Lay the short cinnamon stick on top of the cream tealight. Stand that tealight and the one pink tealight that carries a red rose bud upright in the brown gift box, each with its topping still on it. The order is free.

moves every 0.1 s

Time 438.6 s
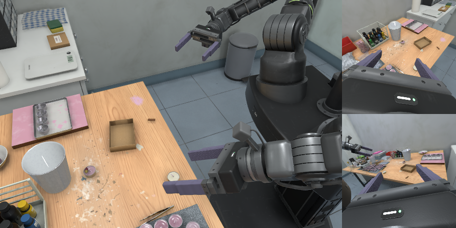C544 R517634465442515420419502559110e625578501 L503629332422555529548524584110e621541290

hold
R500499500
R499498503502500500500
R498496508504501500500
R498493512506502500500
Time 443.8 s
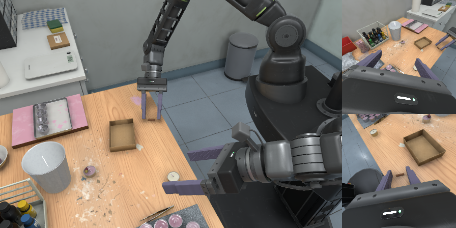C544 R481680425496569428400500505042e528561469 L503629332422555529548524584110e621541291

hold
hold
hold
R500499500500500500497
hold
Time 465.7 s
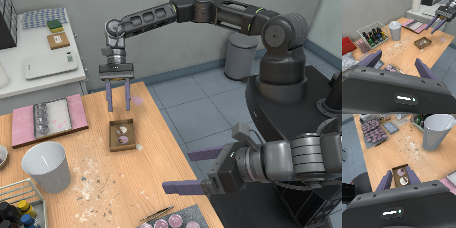C544 R456654408506568427400500492046e530600489 L503629332422555529548524584110e621541291

done
